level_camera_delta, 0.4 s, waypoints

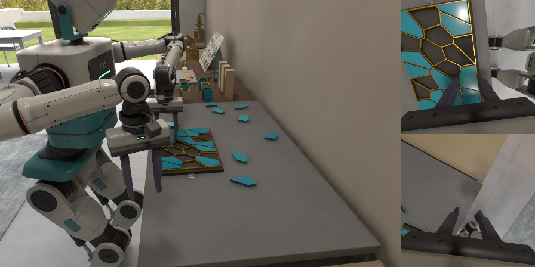R -136 427 550, 0 100 0, -90 0 -43, 55. L -135 532 1018, 0 100 0, -99 0 -12, 54. Base. Camera 568, 0 45 89, 100 0 0

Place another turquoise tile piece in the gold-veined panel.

R500500500 L500500500500500500515 B500500500
